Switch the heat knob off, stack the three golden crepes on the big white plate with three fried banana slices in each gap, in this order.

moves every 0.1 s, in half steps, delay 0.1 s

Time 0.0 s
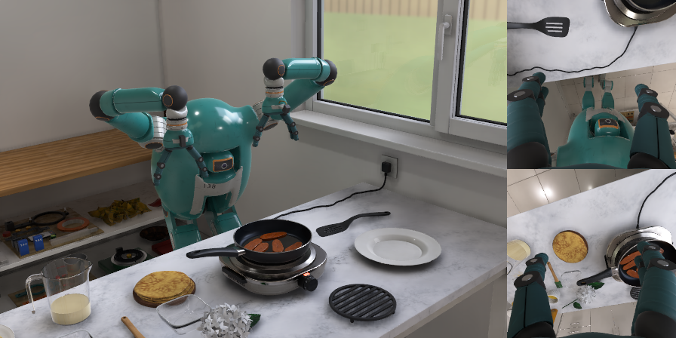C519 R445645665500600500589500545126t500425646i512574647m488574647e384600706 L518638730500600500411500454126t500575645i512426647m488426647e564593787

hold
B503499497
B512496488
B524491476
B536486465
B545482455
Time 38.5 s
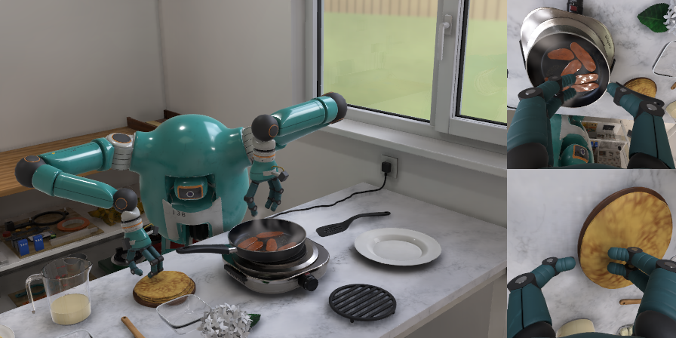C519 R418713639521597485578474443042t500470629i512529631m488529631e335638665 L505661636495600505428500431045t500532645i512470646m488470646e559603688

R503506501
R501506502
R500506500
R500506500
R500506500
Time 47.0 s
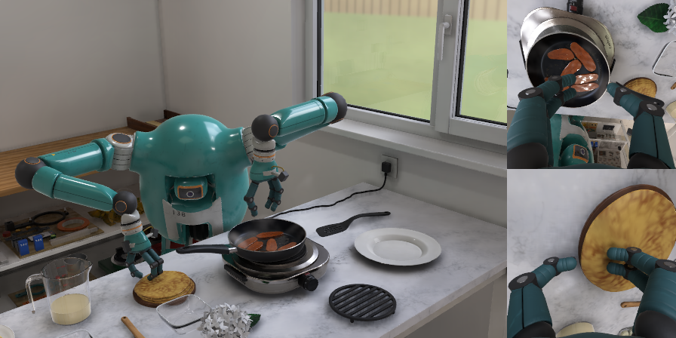C519 R418715638521597485578474443038t500472629i512527630m488528630e336640664 L505661636495600505428500431045t500532645i512470646m488470646e559603688

Rt500501501i500498501
Rt500501500i500499500
Rt500503499i500498499m500498499
R502500499t500499500i500499500m500499500
Rt500501500i500498500m500498500
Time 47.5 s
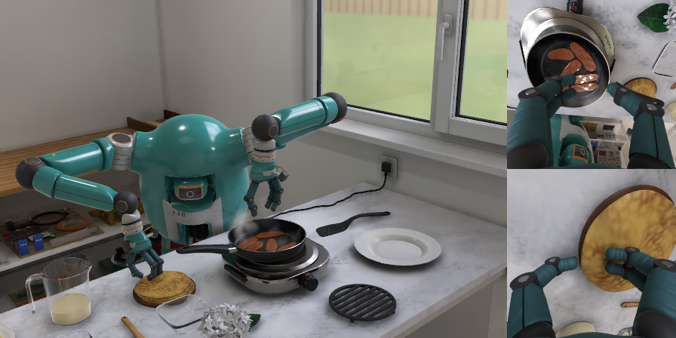C519 R418715639520597485578475443035t500474629i512526630m488526630e336640664 L505661636495600505428500431045t500532645i512470646m488470646e559603688

Ri500499501
Ri500499500m500499500
Rt500502500i500498500m500498500
Rt500501500i500499500m500499500
R499502498t500503499i500498500m500498500
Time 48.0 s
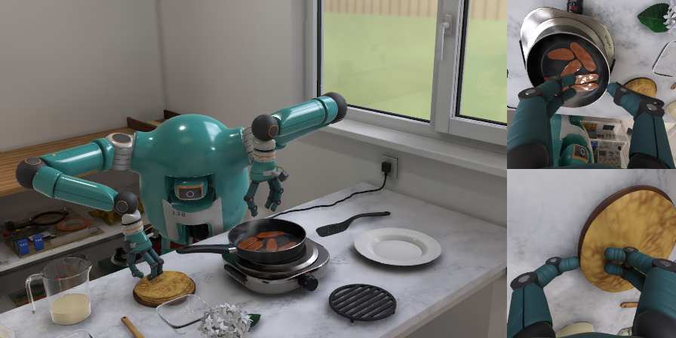C519 R418715638520597485578475443032t500475629i512524630m488524630e336640664 L505661636495600505428500431045t500532645i512470646m488470646e559603688

Rt500499500i500500501m500500501
R500500500t500501500i500498500m500499500
Rt500501500i500498500m500498500
Rm500499500
Rt500502500m500499500
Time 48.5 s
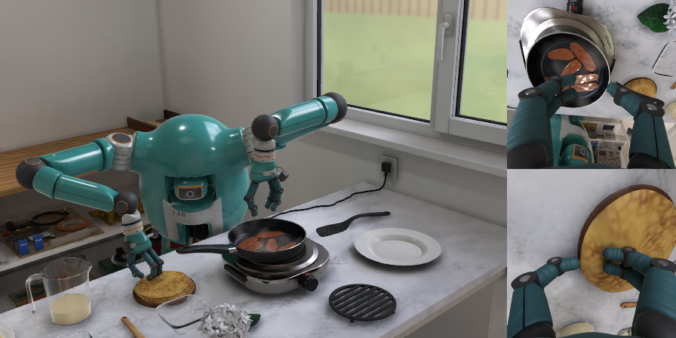C519 R418715638520597485578475443029t500476629i512522631m488522630e336640664 L505661636495600505428500431045t500532645i512470646m488470646e559603688

Ri500499500m500499500
Ri500498500m500498500
R502500499i500499500m500499500
Rt500502499i500497499m500498499
Rt500505498i500496499m500496499
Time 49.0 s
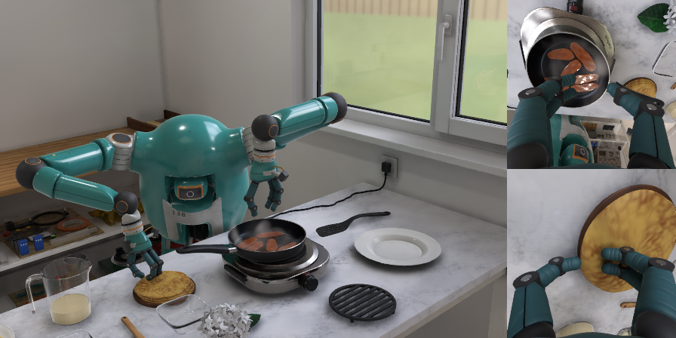C519 R419715638520597485578475443025t500478629i512520630m488521630e336640664 L505661636495600505428500431045t500532645i512470646m488470646e559603688

hold
Rt500504499i500497499m500496499
Ri500497499
R500502500t500502499i500497499m500497499
Rt500502500
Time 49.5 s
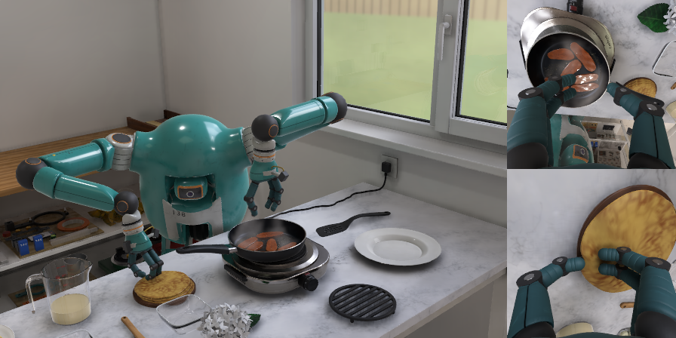C519 R419715638520597485578475443015t500483627i512516629m488516629e336640664 L505661636495600505428500431045t500532645i512470646m488470646e559603688

Rt500503500i500497500m500498500
R498502501m500498500
R496502501t500503500i500497500m500498500
Rm500497500
Rt500502499i500497499
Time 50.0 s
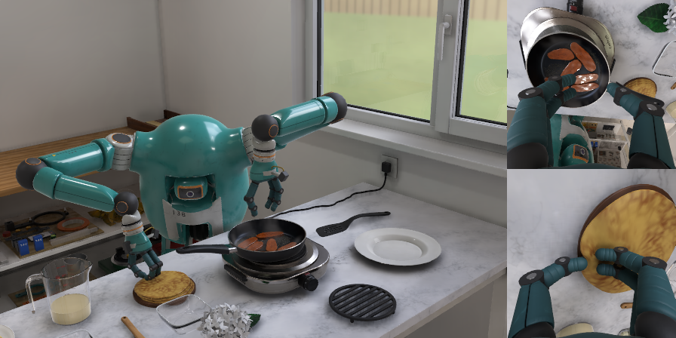C519 R418715638520597485578475443009t500487628i512513629m488513629e336640664 L505661636495600505428500431045t500532645i512470646m488470646e559603688

Rt500502499m500497500
Rt500502500i500497500
Rt500502500m500498500
Rt500502500i500497500m500498500
Rt500502500m500498500
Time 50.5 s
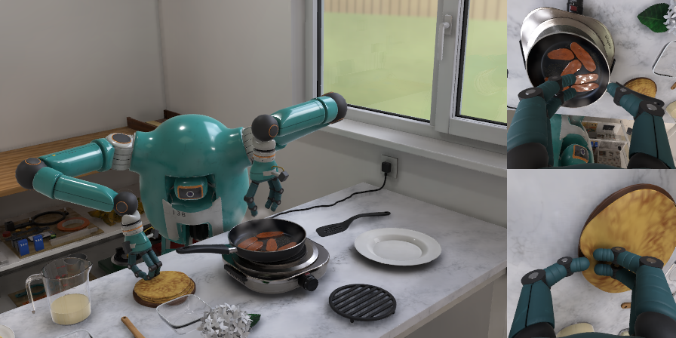C519 R418715638520597485578475443004t500489627i512510629m488510629e336640664 L505661636495600505428500431045t500532645i512470646m488470646e559603688

Rt500502500m500498500
Rt500502500i500497500m500498500
Rt500502500m500498500
Rt500502499i500497499m500498499
Rt500502499i500497499m500497499
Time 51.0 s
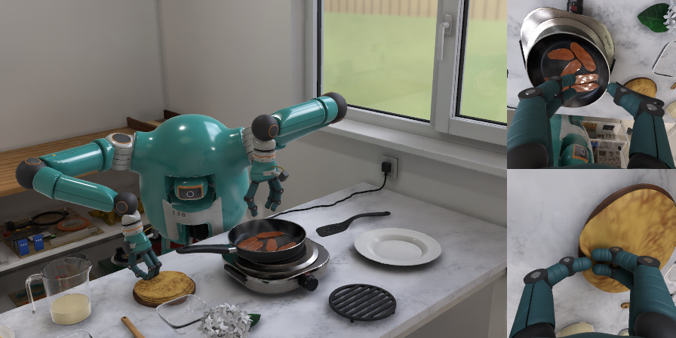C519 R418715638520597485578475443000t500492627i512507629m488508629e336640664 L505661636495600505428500431045t500532645i512470646m488470646e559603688

Rt500502500m500498500
Rt500502500m500498500
Rt500502500i500498499
Rm500498500
Rt500502500i500497500
